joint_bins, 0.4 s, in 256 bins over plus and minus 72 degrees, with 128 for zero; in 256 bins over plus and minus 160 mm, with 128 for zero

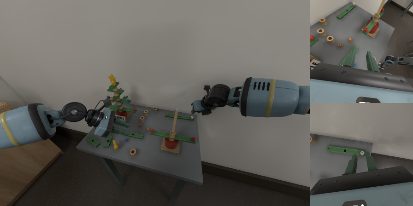R joints 134 41 -120 93 -104 48 53, 652 -243 886, 49 7 -87, 13 -99 0, 26. L joints 109 56 -90 108 -66 43 -43, 509 129 908, 12 -75 -65, -99 -16 1, 31. Torso joints 384. Base. Head 0 38. Camera 209 0 1299, 79 0 -62, 0 -100 0

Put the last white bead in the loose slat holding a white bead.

128 128 128 128 128 128 128 61 137 136 119 134 100 126 168 72 128 128 128 128 128 128
